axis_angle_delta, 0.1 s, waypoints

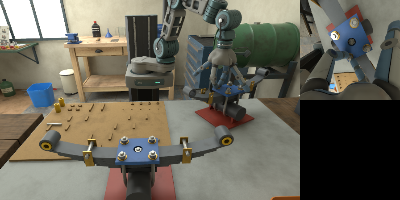R 469 343 165, 0 0 -100, 65 -76 0, 13, tips 0 -17 158, 124 0 138, 0 14 158, -123 0 138. Base. Camera 1216 36 487, -89 1 -46, 2 100 -2

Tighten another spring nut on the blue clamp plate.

position: 0.0 0.0 0.0; rotation: -0.09 0.14 -0.99 0.7; gripper: 0.0; thumb: 0.0 3.4 -2.5; index: -0.7 0.0 0.6; middle: 0.0 -4.5 -4.2; ring: 0.7 0.0 0.6
base: 0.0 0.0 0.0
